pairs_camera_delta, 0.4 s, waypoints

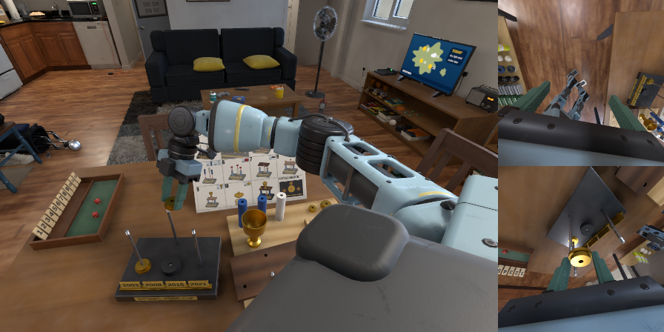R -197 89 619, -26 93 25, 79 36 -50, 41. L -351 239 41, -1 81 59, 7 -59 80, 110. Base. Head -46 37. Camera 1415, 0 -80 -60

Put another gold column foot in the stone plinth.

R: position x=-20 y=+4 z=+10 rotation rx=+0.5 ry=+5.0 rz=+4.1 grip=-39 | L: position x=+0 y=+0 z=+0
